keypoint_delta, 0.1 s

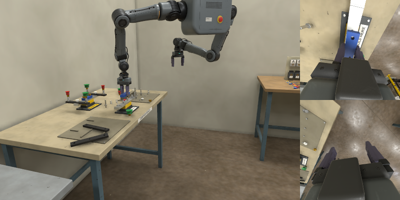R 250 273 2088, 0 100 0, 90 0 44, 94. L -200 418 1633, -1 100 1, 94 1 -33, 31. Base. Camera 544, -1 28 96, 100 3 0

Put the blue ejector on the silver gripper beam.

R500500500 L499503501489500503515500493
